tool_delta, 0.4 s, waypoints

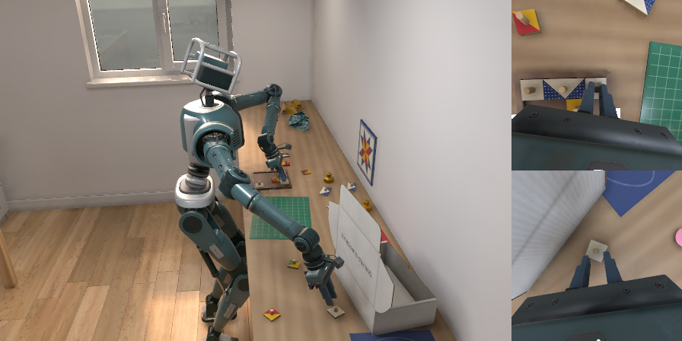R 203 970 1083, 36 92 -18, -43 -1 -90, 25. L 105 981 1935, 40 91 -7, -17 0 -99, 10. Base. Camera 1026, -1 44 90, 100 3 0

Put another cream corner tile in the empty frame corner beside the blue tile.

L495500510500500500490 B500500500
